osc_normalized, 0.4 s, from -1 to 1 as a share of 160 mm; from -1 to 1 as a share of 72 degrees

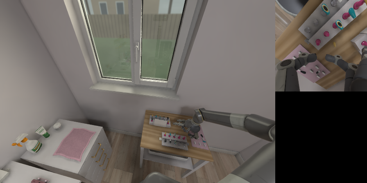R 573 -82 79, 2 4 -100, 59 81 5, 24, tips 0 -25 158, 30 124 157, 0 22 160, -30 125 157. Base. Camera 21 187 891, 74 28 -62, 35 -94 0

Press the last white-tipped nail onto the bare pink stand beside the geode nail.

[0.395, -0.311, -0.005, -0.007, 0.008, -0.345, 0.69, 0.000, 0.000, 0.000, 0.000, 0.000, 0.000, 0.000, 0.000, 0.000, 0.000, 0.000, 0.000, 0.000, 0.000, 0.000]
